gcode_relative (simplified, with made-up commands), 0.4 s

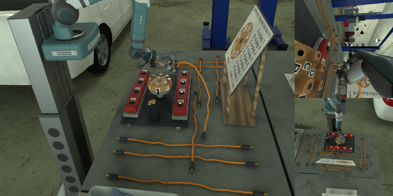R 526 148 1010, 70 -25 -67, 50 83 22, 2, tips 16 35 124, 17 59 125, 6 45 63. Base. Camera 550 -1118 1660, -12 83 -55, 99 10 -7

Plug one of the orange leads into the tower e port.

G91 G1 X-32.6 Y-24.3 Z-0.7 A-9.7 B-4.4 C4.1 S0.0
